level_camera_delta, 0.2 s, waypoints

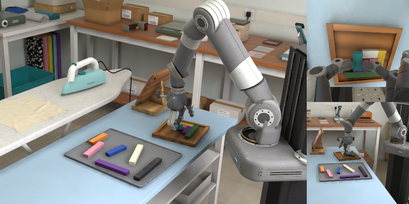R 150 866 1796, 6 99 12, 42 -13 90, 17, tips 0 -22 157, 30 116 164, 0 18 160, -30 110 168. Base. Camera 1698, 2 39 92, 100 -5 0

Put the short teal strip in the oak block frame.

R500502500500500500496t500502499i500500500m500498498r500500500 B500500500
